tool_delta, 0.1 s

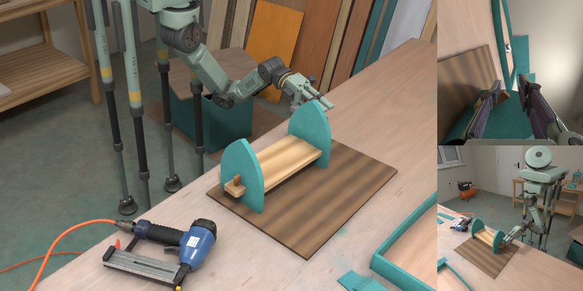R 311 751 1188, 57 17 -81, -1 -98 -21, 34. Base. Camera 884, 0 59 80, 100 0 0

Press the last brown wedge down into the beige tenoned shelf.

R506510492509500516503 B500500500
